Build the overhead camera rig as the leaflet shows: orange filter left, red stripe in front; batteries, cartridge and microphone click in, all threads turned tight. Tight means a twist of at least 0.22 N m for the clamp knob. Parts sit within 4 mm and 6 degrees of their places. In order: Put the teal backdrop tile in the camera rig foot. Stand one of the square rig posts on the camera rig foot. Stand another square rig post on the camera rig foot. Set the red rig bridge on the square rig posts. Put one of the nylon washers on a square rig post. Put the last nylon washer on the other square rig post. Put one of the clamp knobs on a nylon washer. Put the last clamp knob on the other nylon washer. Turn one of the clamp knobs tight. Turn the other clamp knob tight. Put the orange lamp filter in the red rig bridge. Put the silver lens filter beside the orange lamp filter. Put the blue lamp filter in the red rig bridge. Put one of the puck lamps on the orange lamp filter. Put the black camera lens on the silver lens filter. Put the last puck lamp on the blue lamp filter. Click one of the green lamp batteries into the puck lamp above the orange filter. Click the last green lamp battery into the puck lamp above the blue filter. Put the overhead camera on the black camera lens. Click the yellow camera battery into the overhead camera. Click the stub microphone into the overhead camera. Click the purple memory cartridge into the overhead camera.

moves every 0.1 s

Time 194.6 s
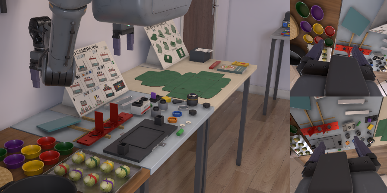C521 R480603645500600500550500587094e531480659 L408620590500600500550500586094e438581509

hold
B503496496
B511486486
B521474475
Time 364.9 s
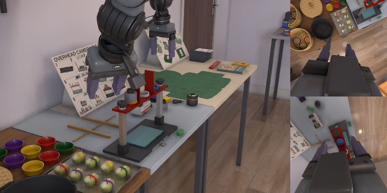C521 R521599616505600505577499436078e547492669 L477577449476583551591500542050e558488391

R529539545499497501500e554524525
R527541543499496501500e551520519
R526542543499496501500e545516513
R527542543499497501500e538511509
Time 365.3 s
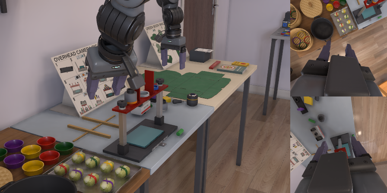C521 R535619637504600504580499441078e570501678 L476577449476583551591500542050e558488391

R526542542499497502500e533510506
R526542542498497502500e525509503
R526542542498497501500e516508501
R526542542499496501500e512513499
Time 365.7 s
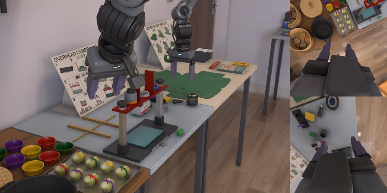C521 R547638656502600502583499444078e580506679 L476577449476583551591500542050e558488391

R527542541499496501500e507517497
R526541540499497501500
R522536536499497502500
R517528528
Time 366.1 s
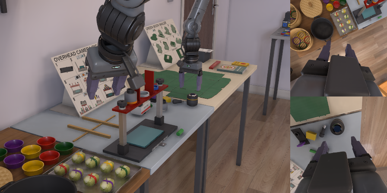C521 R559656674501600500586500449078e581514677 L476577449476583551591500542050e558488391

R511517517500499500500
R504506507500499500500
hold
R500500500
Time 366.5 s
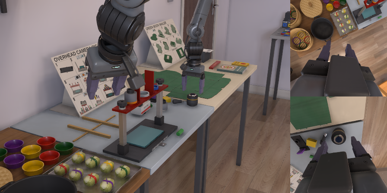C521 R562660678500600500587500450078e580517676 L476577449476583551591500542050e558488391

hold
R500505500
R501513501
R502518500
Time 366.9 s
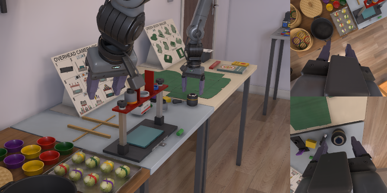C521 R562663679500600500587500450078e579520675 L476577449476583551591500542050e558488391

R501518500
R500516501
R499515500
R500511500
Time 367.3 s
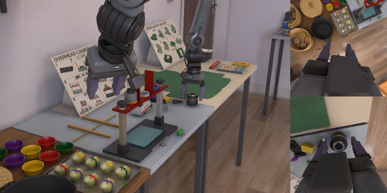C521 R562671679500600500587500450078e576527671 L476577449476583551591500542050e558488391

R500505500
hold
hold
R500500500500500500469
hold
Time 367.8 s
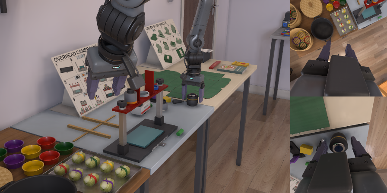C521 R562672679500600500587500450078e576528670 L476577449476583551591500542050e558488391

hold
hold
hold
hold
hold
R500500500500500500493
R500500500500500500504
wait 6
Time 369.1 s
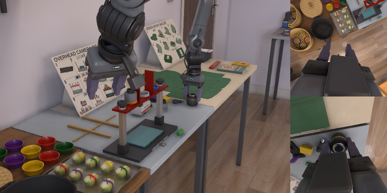C521 R562672679500600500587500450053e576528670 L476577449476583551591500542050e558488391

R499487498
R496475493500501500500
R487468481499502500500
R478464466498502500500
